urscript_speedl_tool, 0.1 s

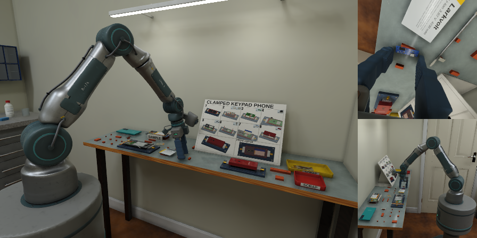R 32 384 961, 23 97 6, 26 -12 96, 52. Base. Camera 405, 0 22 98, 100 -1 0

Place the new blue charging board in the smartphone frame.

speedl(in_tool([0.000, -0.022, -0.002, 0.00, 0.00, 0.00]), a=5)
rq_move(109)
set_base([0.000, 0.000, 0.00])
